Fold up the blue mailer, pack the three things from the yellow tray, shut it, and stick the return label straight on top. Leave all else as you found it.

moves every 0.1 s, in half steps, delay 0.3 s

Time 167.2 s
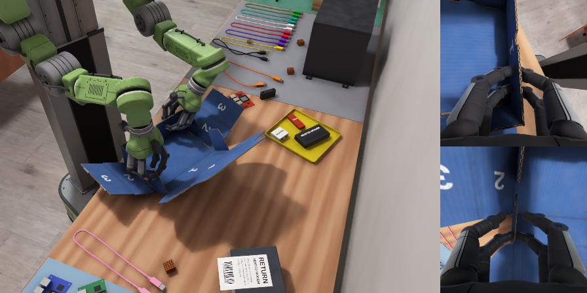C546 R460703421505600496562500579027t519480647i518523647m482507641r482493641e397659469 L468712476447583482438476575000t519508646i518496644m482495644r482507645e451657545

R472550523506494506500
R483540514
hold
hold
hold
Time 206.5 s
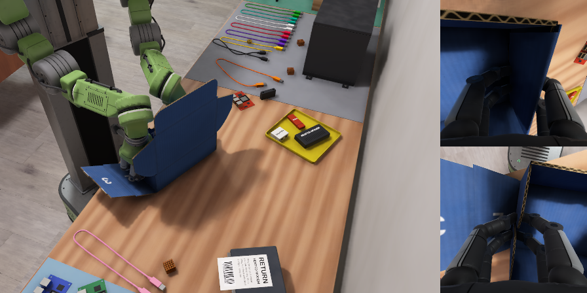C546 R450714430490599511557496582000t519502642i518514644m482506643r482493644e395658470 L491717473534591523564460566004t518511645i518490643m482492643r482512646e446668532

L503502506494502508500t500478487i500526486m500525486r500466478
L504502507483502520500t500482490i500521490m500519490r500471482
L504500507477502525500t500485492i500517493m500516493r500475486
L504500507477502525500t500488494i500514495m500513495r500478489
Rt499527476i501459469r500523488 L506498506476502524500t500490495i500513495m500512495r500481490
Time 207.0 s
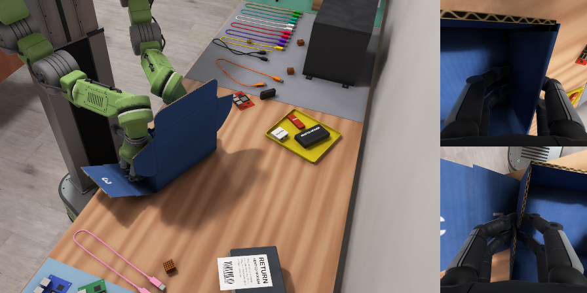C546 R450714430490599511557496582000t519502642i518514644m482506644r482493644e395658470 L491717473527595517567469568004t519510645i518490644m482492643r482511646e446669534

L506500506474500525500t500491496i500512495m500511496r500483492
L506500506476500527500t500492496i500512495r500484492
L504500504476500527500t500493496i500511495m500511495r500486493
L504502504474500528500t500494497r500487494
L504502504474500528500m500512495r500488495
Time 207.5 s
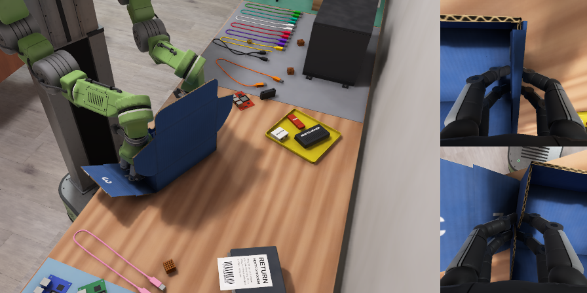C546 R450714430490599511557496582000t518502642i518514644m482506643r482493644e395659470 L491717474506600496570498571004t519509645i518489645m482489645r482509645e448670540

L504500504476502527500t500495498i500512495r500489496
L504500504476500527500r500490497
L504502504474500528500
L504502504476500527500t500496499m500513494r500492497
L501500504484500516500
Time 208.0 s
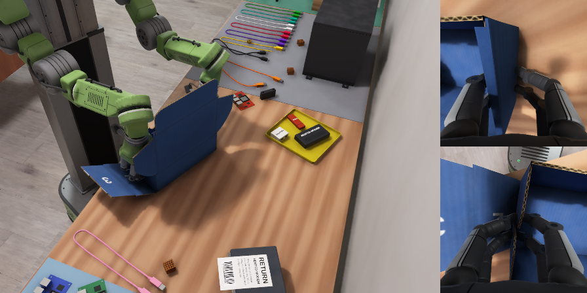C546 R450714430490599511557496582000t518502642i518514644m482506643r482493644e395659470 L492717474479594472566535567005t519508644i518487646m482487646r482507644e452671546

L500502503
hold
hold
L499508501
L499512501
L499518501
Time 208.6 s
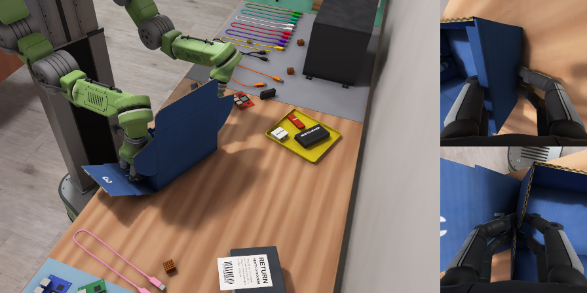C546 R450714430490599511557496582000t518502642i518514644m482506643r482493644e395659470 L492717474470588463562548563007t519510645i518487646m482487646r482510644e453671548

L499524501t500495498i500512495m500514494
L499528501t500495498m500513494r500489496
L497532503
Rt500527476i501458468m500476486 L497532503
hold
hold
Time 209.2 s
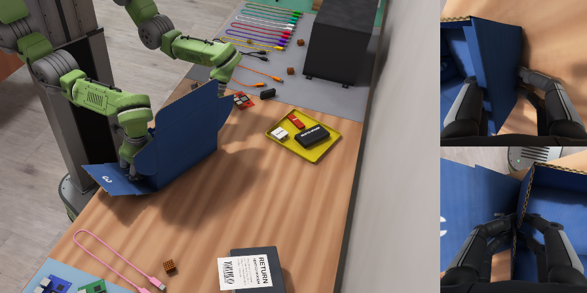C546 R449713431490599511557496582000t518502642i518514644m482506644r482493644e395658470 L492718474471588462562548562007t519509644i518486645m482486646r482509644e453671547

hold
Rt500522483i501463475m500483492r500517492
Rt500516490i500472485m500492497r500510496
Rt500511493i500478489m500496498r500506497
Rt499509496i500482492m500498499r500503498
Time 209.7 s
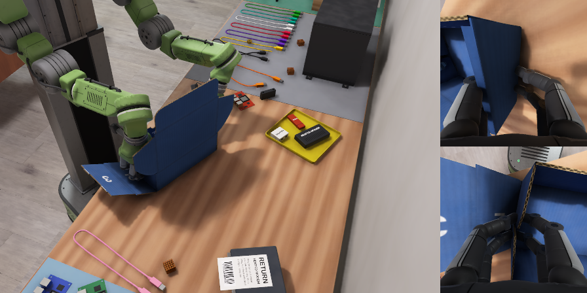C546 R449713430490599511557496582000t519502642i518514644m482506644r482493644e395658470 L493718474471588462562548562007t519508643i518486645m482485646r482508643e453671547

Rt499507497i500485494m500499499r500501499
Rt499505498i500488496m501500500r500499500
Rt500504498i500490497m500501500
Rt500504499i500492498r500499501
Rt500503499i500493498m500502501r500499501 L496532501t500494498i500516494m500517493r500488496
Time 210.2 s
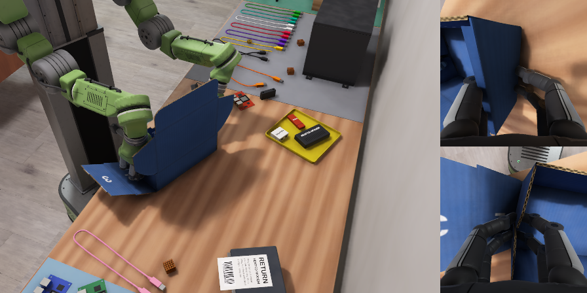C546 R449713430490599512557496582000t518500643i518514645m482508644r482492644e396658470 L493718474471588462562547562007t519508643i518486645m482485646r482508643e453671547

Rt500502499i500494498m500500499 L496534501t500491496i500522491m500523490r500483493
Rt500501500i500495499r500501499 L496538501t500490496i500522490r500482492
L496542501m500524489
Ri500496499m500501500 L496542501
Rt500503499r500498501
Rr500497501 L494540500i500523490
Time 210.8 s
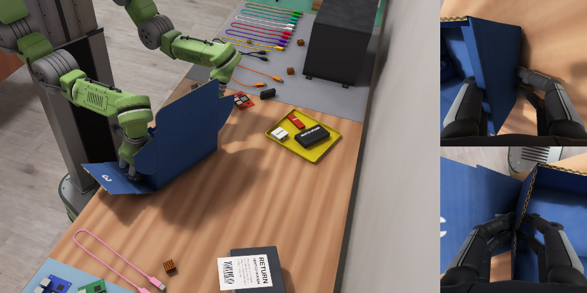C546 R449714431489599512557496582000t519498645i518514645m482509644r482491645e396658470 L493718474471588462562547562005t519507643i518486645m482485645r482507643e453671547

Rt500502499r500500499
Rr500501499
hold
hold
Rt500501499i500498499 L493528499t500488495i500528487m500529486r500479490
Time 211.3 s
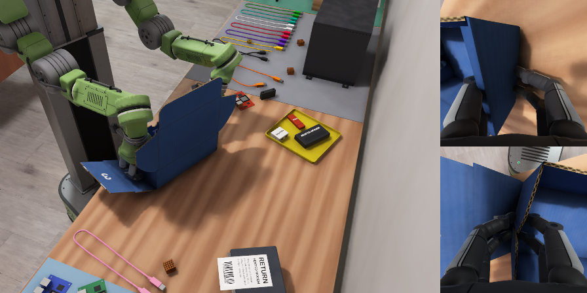C546 R449714431489599512557496582000t519498645i518514645m482510644r482490645e396658470 L493718474471587461562548562005t519506642i518485645m482485646r482507642e454671547

Rt500501500i500499500 L493518499t500487494i500530485m500531484r500477488
Rt500499500i500501500m500501500r500499500 L493508499501500504500
Rt500498500i500502500m500502500r500498500 L493500499504500499500
Rt500497500i500502500m500503500r500496500 L492498497511500489500
R497492503t500497500i500503500m500504500r500496500 L490498499518500479500
R494460503t500486501i500509501m500511502r500487502 L490496499521500476500e487504490
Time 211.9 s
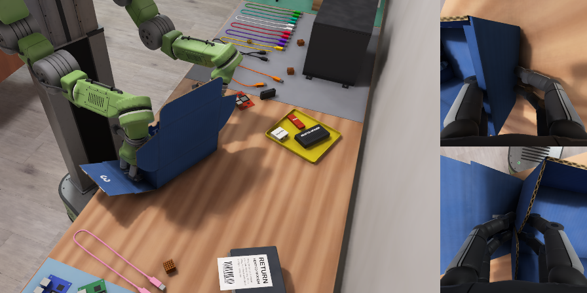C546 R449714431489599512557497582001t519498645i518515645m482510644r482491644e396658470 L493718474470588463562548562004t519507643i518486645m482486646r482507643e453671547

R492424500t500480501i500515501m500517502r500483502 L492498500523500475500
R486408491506504492500t500477501i500519501m500521502r500479502 L494498500521500473500t500485492i500527485m500527485r500475486
R477410483513508482500t500484500 L496498499521498473500
R466428472521512470500t500491500i500507500m500508500r500493500e462446484 L494498497523498472500i500526487m500525487r500474485e496500490
R459450465527516462500i500501500m500501500r500499500e455464480 L494498497523500475500e494502489
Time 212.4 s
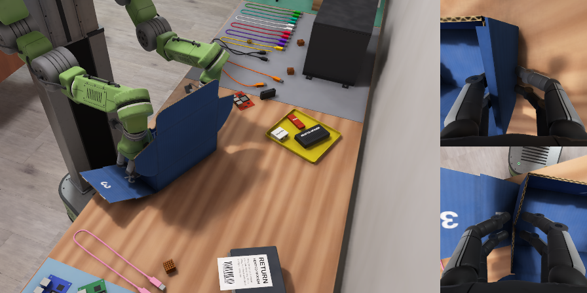C546 R449704430490599512557496582031t519480646i518527646m482524646r482476646e394651470 L492718474489597480569522569004t519508644i518488645m482488645r482508644e450671545

R458462460530516459500i500497500m500498500e456482476 L496498499513500484500t500483491i500524488r500473484e497502489
R458466460530516459500i500496500
R459464462530516459500 Lm500523488r500472482
R458470463530516459500
R453492456530514462500e469502457
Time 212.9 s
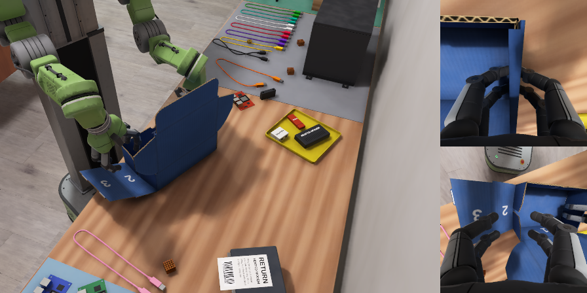C546 R441689423519594530560465572053t519467646i518536647m482534646r482466646e385644466 L492717474508600496570497571003t519509644i518490644m482490645r482509645e448671541

R446518449530510465500e472510443
R442544445527506470500e475514432
R442564445523502477500e479522422 Lt499482490i500522489m500522489r500471482e499494501
R448570450518500482500
R455562457516500484500
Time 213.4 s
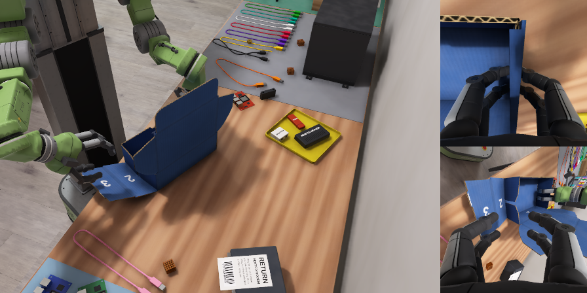C546 R429685410556566550546425547050t519467646i518533647m482533646r482467646e375643452 L492717474508600496570497571003t519509644i518490644m482490645r482509645e448672541

R472538477509500492500
hold
R501502504
hold
R501498504 L500500503t500481489i500522490r500471481
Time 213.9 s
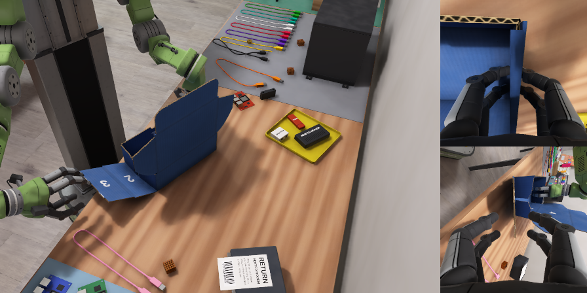C546 R418699399565549559534413535050t519467646i518533647m482533646r482467646e371645436 L491717474508600496570497571003t518509644i518490644m482489645r482509645e448671542

hold
hold
hold
hold
R500498506 Li500521491m500521490r500470480
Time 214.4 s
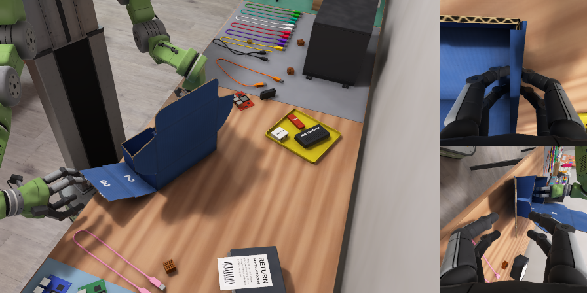C546 R418699399564550558535413536050t519467646i518533647m482533646r482467646e371646437 L492717474508600496570497571003t518509644i518489644m482489645r482509645e448671541

R499496507 L501500504
R500496506
hold
hold
hold
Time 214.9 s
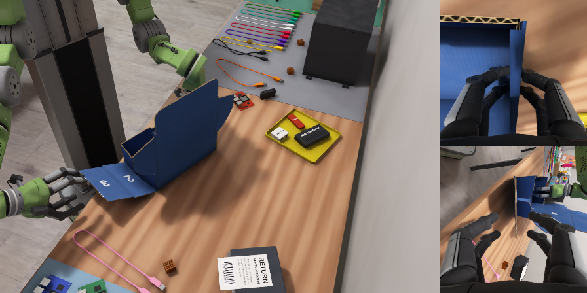C546 R418699400564550558535413536050t519467646i518533647m482533646r482467646e371646437 L492717474508600496570497571003t518508644i518489644m482489645r482508645e448671541

R493518501491500508500 Lt500476484i500529485m500530484r500463472
R487540499480502517500 Lt500474482i500531482m500531482r500462469
R484548499477502520500 Lm500532481
R489546500479502518500 Lr500462469
R511536520486502514500
R537522543
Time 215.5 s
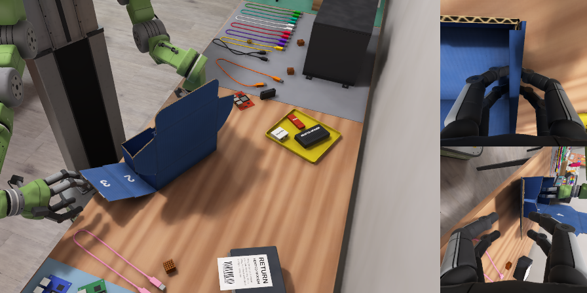C546 R416705399560560553542420543050t519467646i518533647m482533646r482467646e371652442 L492718474508600496570497571003t519508644i518489644m482489645r482508644e448671542

R547494550507500493500
R545466548518498482500
R548448548518498482500
R552444555513500487500 Li500531483m500532482r500462468
R558444561504500496500
